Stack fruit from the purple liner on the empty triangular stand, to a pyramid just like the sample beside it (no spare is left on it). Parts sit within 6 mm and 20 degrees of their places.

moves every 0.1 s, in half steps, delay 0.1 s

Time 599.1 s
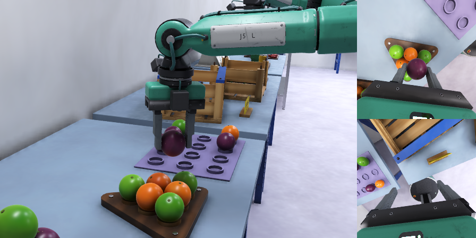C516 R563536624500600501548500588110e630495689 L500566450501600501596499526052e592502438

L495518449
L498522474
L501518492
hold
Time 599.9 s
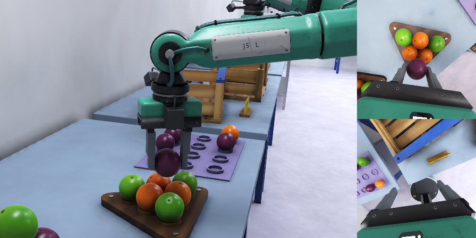C516 R563536624500600501548500588110e630495689 L498571438500600500596500527052e591502439

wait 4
L504498502
hold
hold
hold
L504512500500502500500
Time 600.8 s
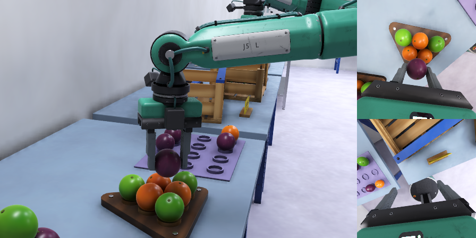C516 R563536624500600501548500588110e630495689 L499571438500600500596500527052e591502439

L504528498
L504532498
L504524500
L504514502
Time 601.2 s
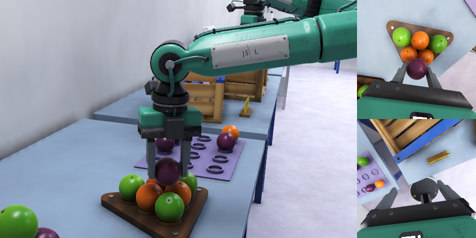C516 R563536624500600501548500588110e630495689 L499576438500600500597500526052e590503439

L504504502500500500511
hold
hold
hold
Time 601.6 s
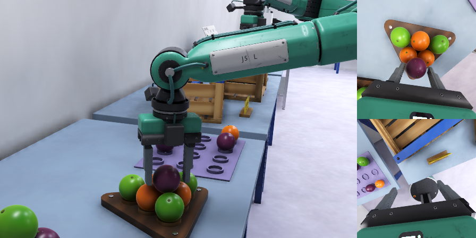C516 R563536624500600501548500588110e630495689 L499578438500600500597500526063e590503440

hold
hold
L502478500500500500505
L502458504
L502440520
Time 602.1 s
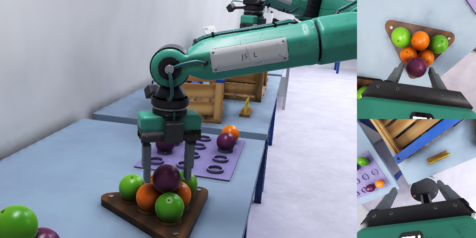C516 R563536624500600501548500588110e630495689 L498576438500600500597499526068e590503440

L502436540
L500450570
L497478596
L496498612
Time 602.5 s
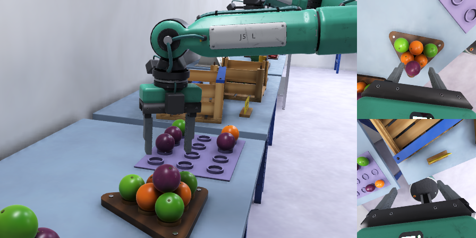C516 R564536624500600501548500588110e630495689 L498566448500600500596500526068e591502439

L498508612
L498510614
L500510612
L500512610e459502534
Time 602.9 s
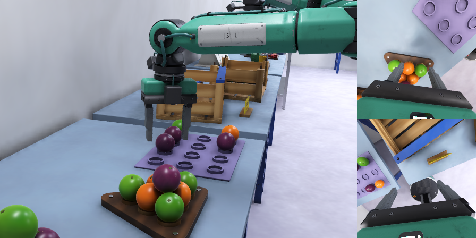C516 R563536624500600501548500588110e630495689 L497568472500600500596500526068e586503443

L498512610e458500538
L496510610e454500544
L498510612e451506550
L498510610
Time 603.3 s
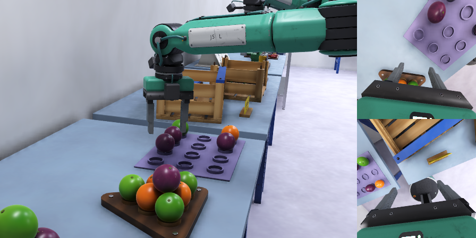C516 R563536624500600501548500588110e630495689 L496571495500600500596500526068e578503450

L500512610
L498512612
L498512608
L500518592
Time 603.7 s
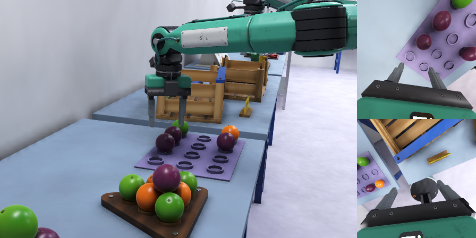C516 R563536624500600501548500588110e630495688 L495573518500600500597500526068e569505461

L499524574
L500528544
L502526520
L503518506
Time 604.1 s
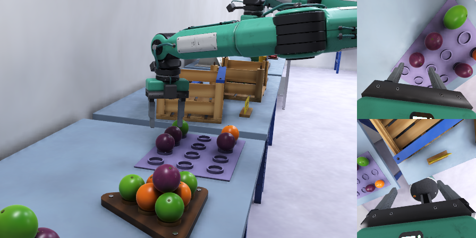C516 R563536624500600501548500588110e630495688 L494579531501600500596500526068e563508470

hold
hold
hold
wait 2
L502496498
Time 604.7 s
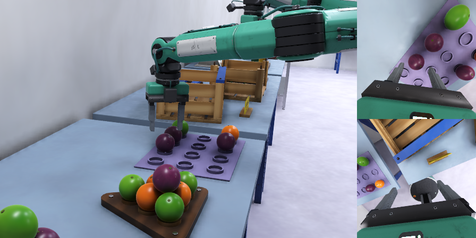C516 R563536624500600501548500588110e630495688 L494581531500600500597500526068e563509471

hold
hold
hold
L502512500e495502510
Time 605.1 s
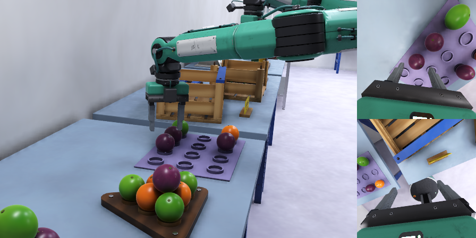C516 R563536624500600501548500588110e630495688 L494581531500600500596500526068e563509471

L502530498500500502497e495506510
L502542498
L504544500500500500497
L504536500
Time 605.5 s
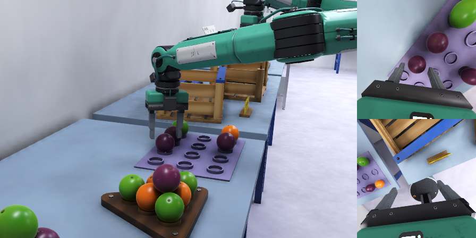C516 R563536624500600501548500588110e630495688 L494588531500600500596500526062e562510471

L504526500500500500497
L504512500
L502502502500500502497
hold
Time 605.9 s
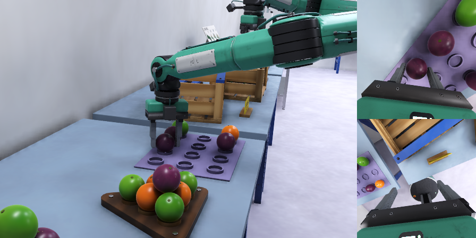C516 R563536624500600501548500588110e630495688 L494593531500600500596500526056e562512473

L502496500500500500497
hold
L504494500500500500497
L504478502
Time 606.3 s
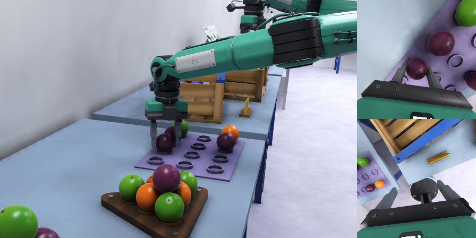C516 R563536624500600501548500588110e630495688 L494593531500600500596500526054e562512473

L502456500500500500497
L502428496500500500497
L505412486500500500497
L508412459500500500497e519466466
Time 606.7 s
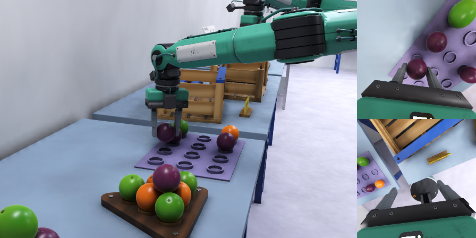C516 R563536624500600501548500588110e630495688 L494583530500600500597500526053e563510471

L508424428500500500497e526470456
L511450403500500500497e537484445
L514472391500500500497e543492442
L516488387500500500497e545496444
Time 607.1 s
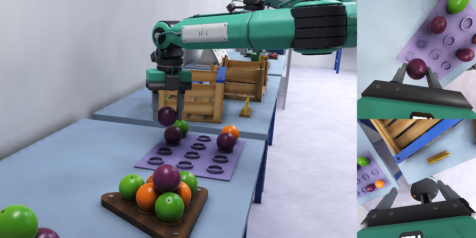C516 R563536624500600501548500588110e630495689 L496570514500600500597500526052e569504461

L514488389500500500497e541494451
L514490387
L514490387498500500497
L514490389
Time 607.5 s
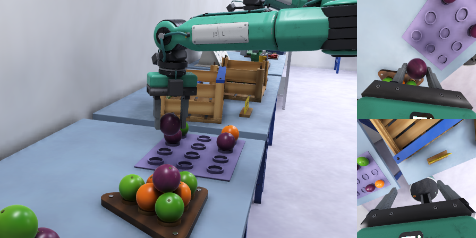C516 R563536624500600501548500588110e630495689 L498568490500600500597500526052e579503449

L514490389
L514490385500500500497
L514492387
L513500401
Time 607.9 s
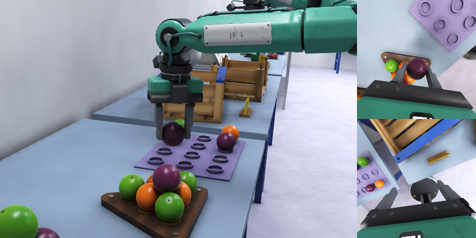C516 R563536624500600501548500588110e630495689 L501567467500600500597500526052e588502441

L511508421
L508518451
L506522476
L503516494
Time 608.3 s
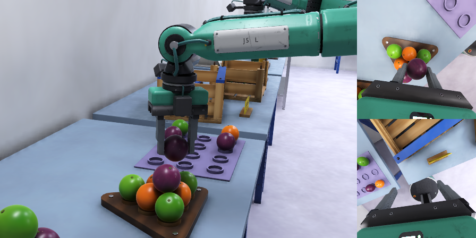C516 R563536624500600501548500588110e630495689 L502570452500600500597500526052e593502437

L502506498
hold
hold
hold
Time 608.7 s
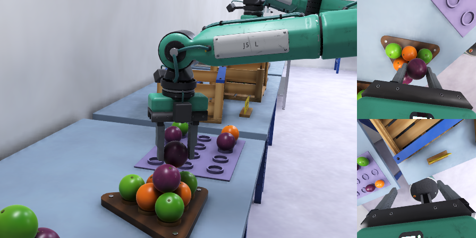C516 R563536624500600501548500588110e630495689 L502572452500600500597500526052e593502437

L502512498500498502500
L502528496
L504532496
L504524500
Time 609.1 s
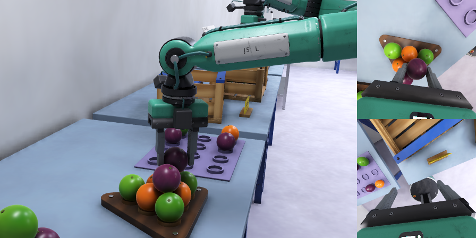C516 R563536624500600501548500588110e630495689 L502576451500600500596500527052e593503437

L504514502
L504504502500500500511
hold
hold
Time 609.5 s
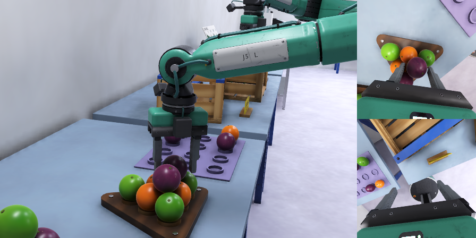C516 R563536624500600501548500588110e630495689 L502579451500600500596500527063e592503438

hold
L502498500
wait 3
L502476502500500500505
L504456504
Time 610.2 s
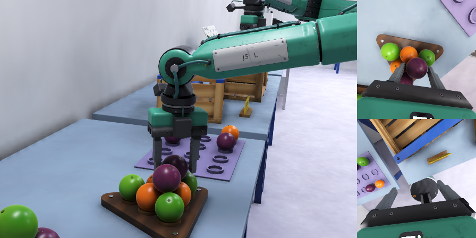C516 R563536624500600501548500588110e630495689 L502579451500600500596500527063e592503438

L509432515500498502500
L515424531498496500500
L528440563500490500500
L538470592500486500500
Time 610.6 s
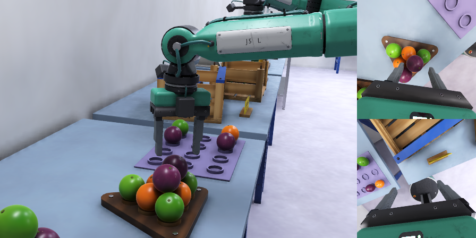C516 R563536624500600501548500588110e630495689 L503567454499600500596501528068e595502436

L545494604500482500500
L545508606500480500500
L547514607502480498500
L546514609502480498500
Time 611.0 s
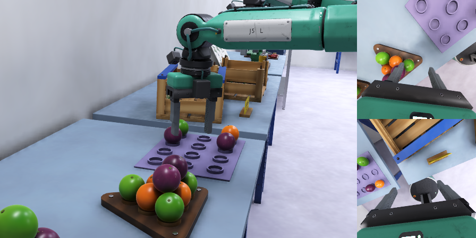C516 R563536624500600501548500588110e630495689 L511564474499600499592501540068e596502435

L546514609502480500500
L546514609500480500500e468502519
L547514607500478498500e464502525
L544512608502478500500e457502530
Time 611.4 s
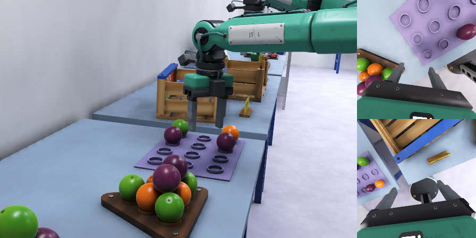C516 R563536624500600501548500588110e630495689 L520568496499600499585501552068e592502438

L547516607502480500500e457508532
L547514607500480500500e452510540
L547514605500480498500e448508545
L545514604500482498500
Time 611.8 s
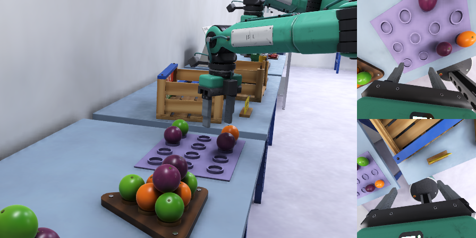C516 R563536624500600501548500588110e630495689 L529572518499600499576501565068e584503445

L538520592502488500500
L533526575502492500500
L522530546
L512528521
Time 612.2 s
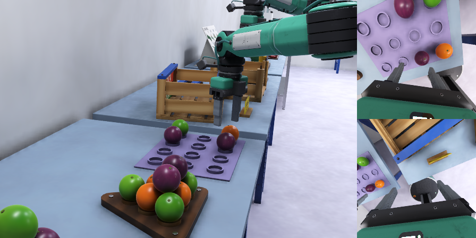C516 R563536624500600501548500588110e630495688 L537576537499600499569501572068e574505454

L505518507
L502506500
hold
L502498500
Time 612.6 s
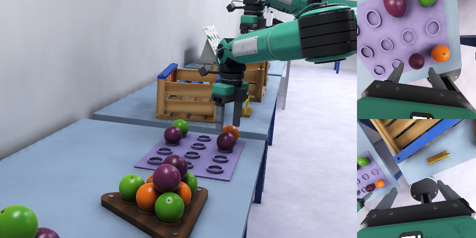C516 R563536624500600501548500588110e630495688 L538581540500600500569500572068e573507456

hold
hold
L502514500
L502530500500502500497
L504542500
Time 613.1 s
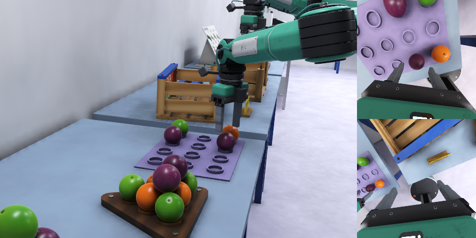C516 R563536624500600501548500588110e630495688 L538582540500600500569500572068e572507457

L504544502500500500497
L504540502500500500500
L504528502500500500497
L502512500
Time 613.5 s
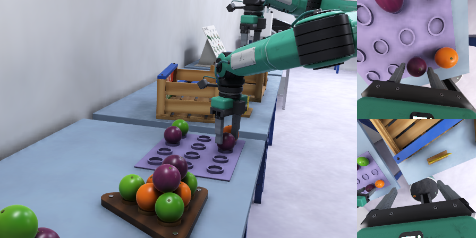C516 R563536624500600501548500588110e630495688 L538591540500600500570500572062e571510458

L502502500500500500497
hold
L504498500500500500497
hold
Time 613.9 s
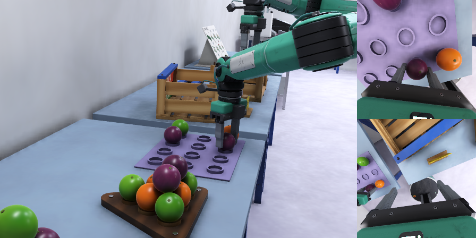C516 R563536624500600501548500588110e630495688 L538593540500600500570500572056e571511458

L502494500500500500497
L502478500e498486500
L502458500500500502497
L502436500500500502497
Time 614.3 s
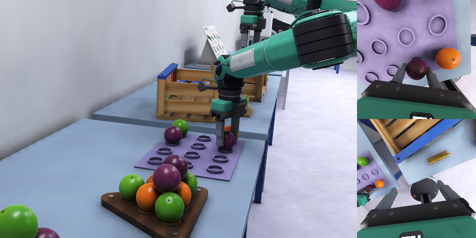C516 R563536624500600501548500588110e630495688 L538591540500600500570500572053e571510458

L499418494500498500497
L486412475500494500497
L474416451500490500497
L464440429500488500497
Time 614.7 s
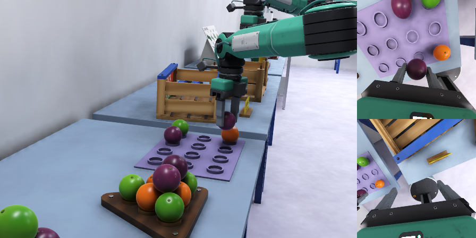C516 R563536624500600501548500588110e630495688 L536575537500600500568500574052e574506455

L458464414500486500497
L452480407500484500497
L450488405498484500500
L450492403498484500497
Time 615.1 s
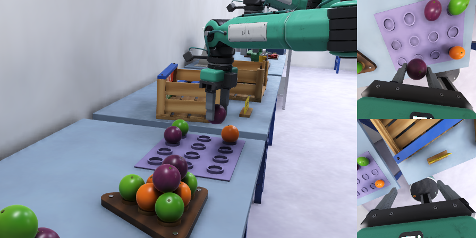C516 R563536624500600501548500588110e630495688 L526568519500600500559499580052e582503446

L450492405498484502500
L450492405500484502500
L450490403500484502500
L452492403500484500497
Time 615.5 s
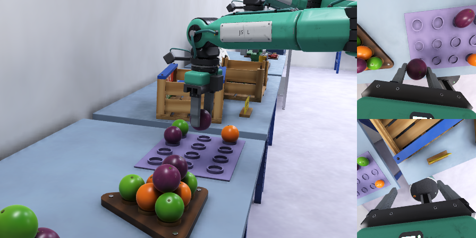C516 R563536624500600501548500588110e630495689 L515566499500600500550500587052e587503441

L452492403498482500500
L452490407498484502500
L450490407498484502500
Re497502494 L450490403498484502500e485494511
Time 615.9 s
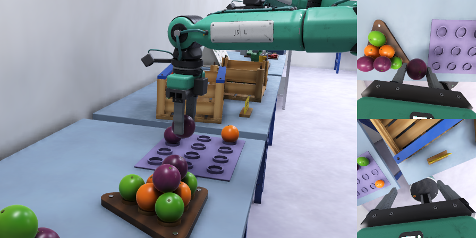C516 R563536624500600501548500588110e630495689 L505565478500600500539500592052e589502440

L452492403500484500500
L452492405500486502500
L452498407498486502500
L461512424
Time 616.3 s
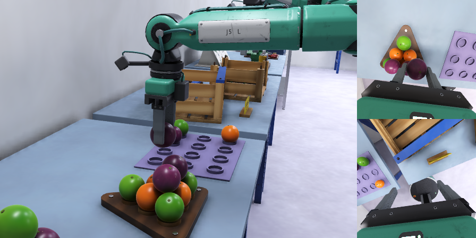C516 R563536624500600501548500588110e630495689 L494564458500600501529499596052e587502442

L471526443498496500500
L485532467
L495526488
L502516498
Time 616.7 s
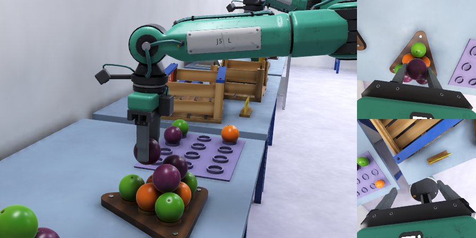C516 R563536624500600501548500588110e630495689 L489570447501600500526499597052e581504447

hold
hold
L504498502
hold
hold
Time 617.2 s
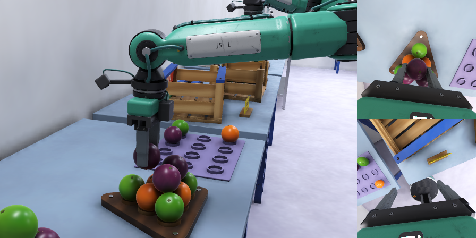C516 R563536624500600501548500588110e630495689 L489572447501600500526500597052e581504447

L506512503500498502500
L507526507
L508528505
L506522505
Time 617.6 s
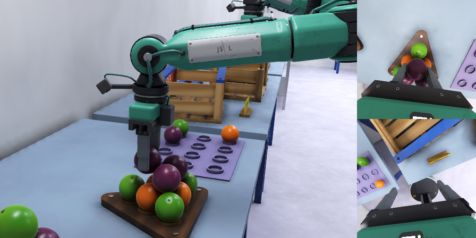C516 R563536624500600501548500588110e630495689 L489575448500600500525500597052e581505447

L504514502
L504504502502500500511
L504498500
hold
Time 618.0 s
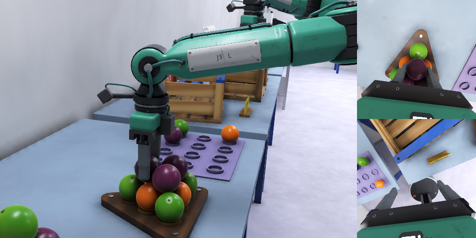C516 R563536624500600501548500588110e630495689 L489579448500600500525500597057e581506447

hold
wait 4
L504496502
hold
hold
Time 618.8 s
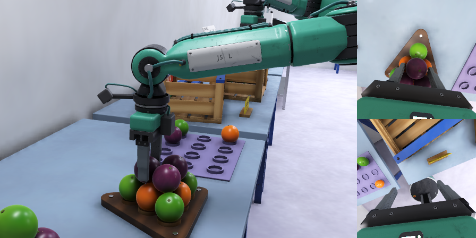C516 R563536624500600501548500588110e630495689 L489579448500600501525499597063e581506447

hold
L504480500498500502505
L504460502
L503436512500500500500
L506426527e496482500
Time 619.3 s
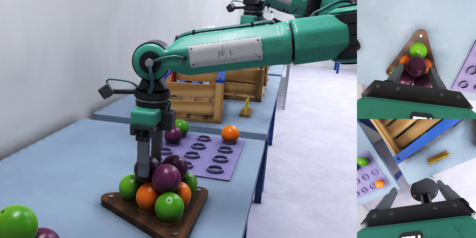C516 R563536624500600501548500588110e630495689 L489575448499600500525501597068e582505446

L509438559e498482500
L514458588
L515486604
L516502608
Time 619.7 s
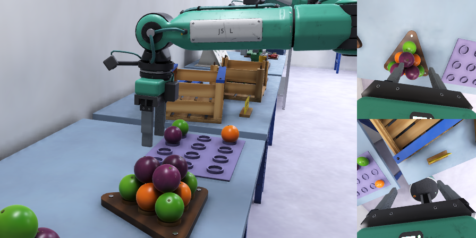C516 R564536624500600501548500588110e630496689 L491563459500600500525500597068e583502445

L516510610
L518510610
L518510608
L517508606502500500500e469500529
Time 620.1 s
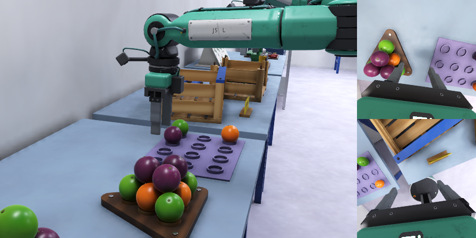C516 R563536624500600501548500588110e630495689 L493565482500600499525501597068e580503448

L516510608
L516508608
L518510610
L516510608
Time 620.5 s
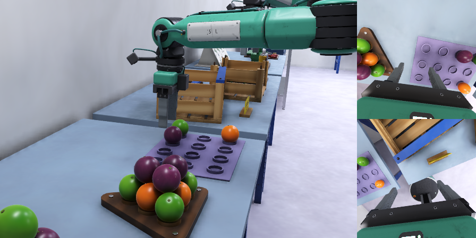C516 R563536624500600501548500588110e630495689 L496568504500600500525500597068e574503454

L516510608
L516510608e461504555
L516510608e458504563
L516508610e460502565
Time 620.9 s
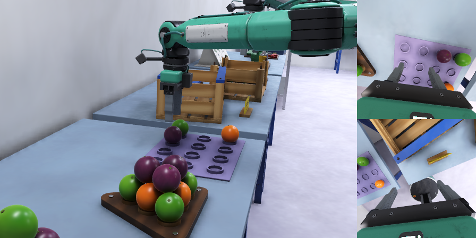C516 R563536624500600501548500588110e630495688 L499570526500600500525500597068e567505464

L518510610
L517510606
L517510606
L517512604
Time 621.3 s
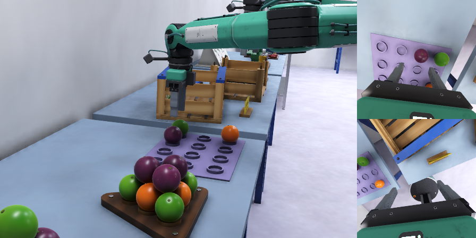C516 R563536624500600501548500588110e630496688 L502573549500600500525500597068e559506477

L516518590
L512524569e481514560
L508526543e488512541
L506526521e494508524
